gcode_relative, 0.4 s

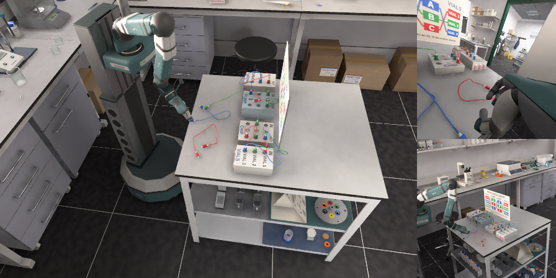R 428 -95 78, 38 22 -90, 69 -71 12, 13, tips 17 27 106, 17 67 108, 6 43 75. Base. Camera 1007 -1030 1173, -30 58 -76, 91 41 -5

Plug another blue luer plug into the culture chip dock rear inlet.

G91 G1 X-29.8 Y15.2 Z-21.3 A11.3 B-7.3 C-10.7 S13.5
